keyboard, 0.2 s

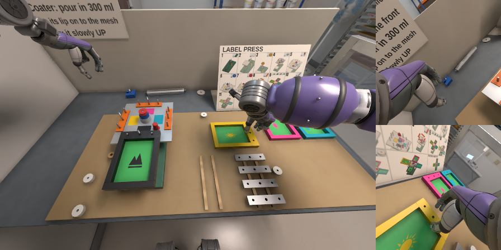R 268 408 323, -1 100 -4, 93 2 38, 39, tips 15 20 124, 24 74 125, 7 74 125, -10 41 66. L -363 234 467, 0 100 0, -22 0 -98, 38, tips 15 -20 125, 24 -74 125, 6 -74 126, -10 -41 66. Base. Head -3 50. Camera 464, 0 76 65, 100 0 0

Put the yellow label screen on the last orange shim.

R> r3 q14
